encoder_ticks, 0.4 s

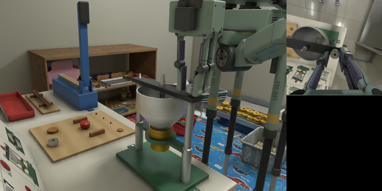R joints -62 111 73 80 71 109 148, 732 168 1041, 0 0 -100, -13 99 0, 29. Torso joints 602. Camera 1096 428 1158, -64 -70 -31, -74 67 1
1345,3309,2879,2960,2860,3293,3733,29,602

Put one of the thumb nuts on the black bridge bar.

1334,3353,2928,2963,2810,3250,3177,35,602
